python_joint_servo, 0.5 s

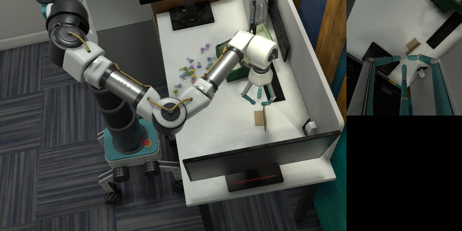R joints 63 43 -67 91 71 -94 33, 620 -275 221, -1 0 -100, 98 19 -1, 24, tips 0 -18 199, 16 9 199, -16 9 199. Torso joints 491. Camera 381 -1094 1525, -6 53 -84, 98 -12 -15
arm.servo_j([1.101, 0.752, -1.178, 1.584, 1.236, -1.638, 0.569])
arm.gripper.move(0.024)
arm.move_thumb(0.000, -0.018, 0.199)
arm.move_index(0.016, 0.009, 0.199)
arm.move_middle(-0.016, 0.009, 0.199)
torso.move(0.491)

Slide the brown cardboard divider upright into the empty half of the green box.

arm.servo_j([1.021, 0.558, -1.228, 1.268, 1.118, -1.461, 0.793])
arm.gripper.move(0.028)
arm.move_thumb(0.000, -0.020, 0.199)
arm.move_index(0.018, 0.010, 0.200)
arm.move_middle(-0.017, 0.010, 0.200)
torso.move(0.492)
